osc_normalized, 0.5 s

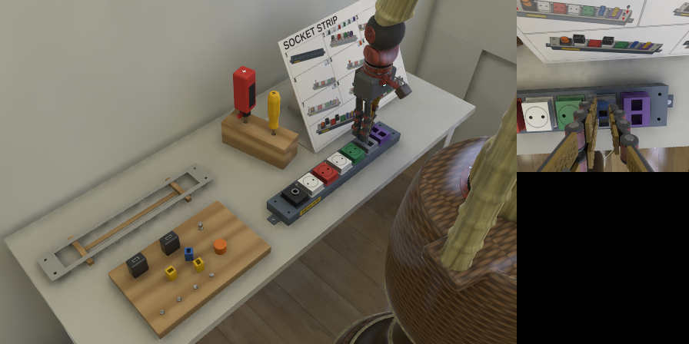R 443 -5 74, 0 0 -100, 28 -96 0, 15. Base. Camera -268 649 879, 62 -31 -72, -44 -90 0

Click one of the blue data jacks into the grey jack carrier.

[0.000, 0.000, -0.074, 0.000, 0.000, 0.000, 0.87, 0.000, 0.000, 0.000]
